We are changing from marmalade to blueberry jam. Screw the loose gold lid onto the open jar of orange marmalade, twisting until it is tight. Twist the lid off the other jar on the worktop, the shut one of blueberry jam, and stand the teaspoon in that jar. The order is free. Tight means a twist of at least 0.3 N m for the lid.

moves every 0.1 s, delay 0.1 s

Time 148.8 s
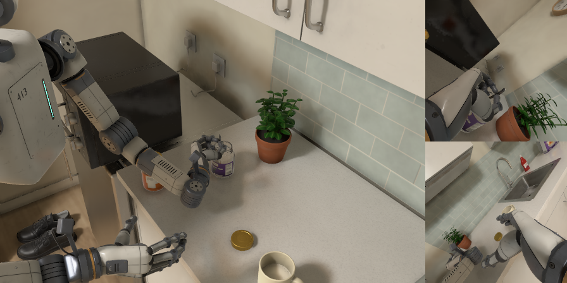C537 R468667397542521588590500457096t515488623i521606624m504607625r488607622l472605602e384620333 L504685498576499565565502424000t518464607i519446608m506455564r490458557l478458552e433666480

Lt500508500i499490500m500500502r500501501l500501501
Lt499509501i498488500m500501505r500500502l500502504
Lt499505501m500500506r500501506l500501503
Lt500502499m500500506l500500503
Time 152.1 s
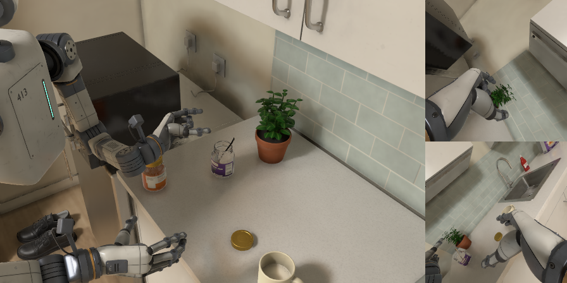C537 R468667397542521588590500457096t515488623i521606624m504607625r488607622l472605602e384620333 L490652476598499522522502402051t515498625i515408626m506456575r490460566l479461560e412675490

hold
hold
hold
hold
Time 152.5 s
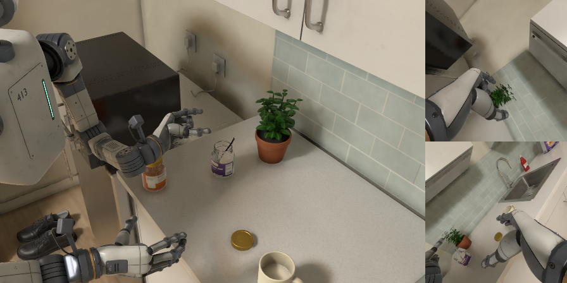C537 R468667397542521588590500457096t515488623i521606624m504607625r488607622l472605602e384620333 L490652476598499522522502402051t515498625i515408626m506456575r490460566l479461560e412675490

hold
hold
hold
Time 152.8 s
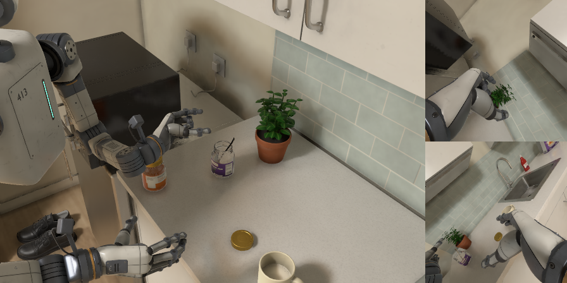C537 R468667397542521588590500457096t515488623i521606624m504607625r488607622l472605602e384620333 L490652476598499522522502402051t515498625i515408626m506456575r490460566l479461560e412675490

hold
hold
hold
hold
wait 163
done
